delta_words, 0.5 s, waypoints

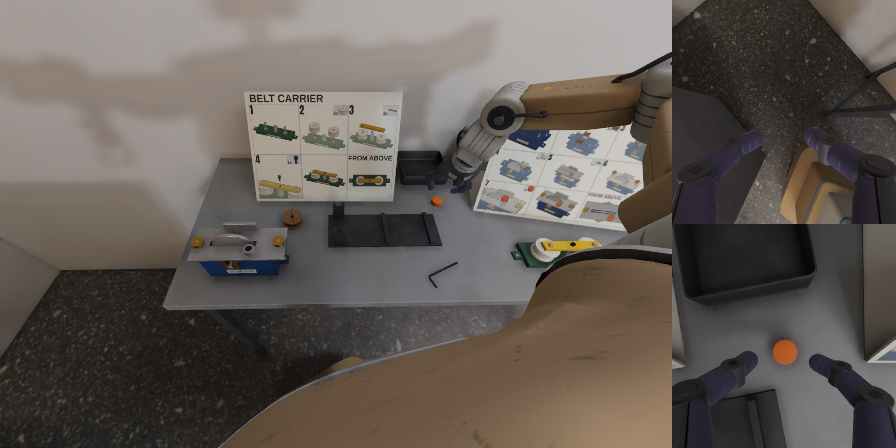R 307 529 528, 6 93 36, 98 2 -22, 46, tips 0 -32 146, 0 31 147. L -538 418 12, -28 94 21, 60 0 80, 36, tips 0 27 146, 0 -26 146. Base. Head -29 53. Camera 1440, 0 80 60, 100 0 0

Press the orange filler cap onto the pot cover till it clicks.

R right 4 down 10 away 2 ccw 2 tipright 1 close 1t500500500i500500500 L right 0 open 1i500500500 B499500499
